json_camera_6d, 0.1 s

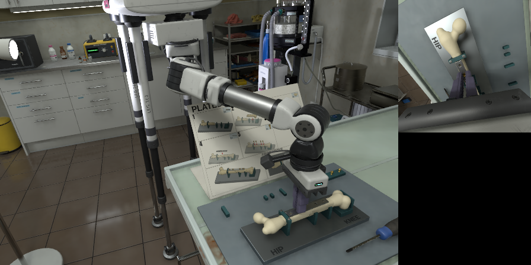R 245 179 641, 7 89 45, -19 -43 88, 7. Base. Camera 552, -7 -89 -45
{"arm": {"position": [0.245, 0.179, 0.641], "rotation": [-0.978, 0.151, -0.141, -0.193, -0.426, 0.884], "gripper": 0.007}, "base": [0.000, 0.000, 0.000]}

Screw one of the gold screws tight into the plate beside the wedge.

{"arm": {"position": [0.245, 0.179, 0.641], "rotation": [-0.980, -0.019, 0.198, 0.184, -0.453, 0.872], "gripper": 0.017}, "base": [0.000, 0.000, 0.000]}
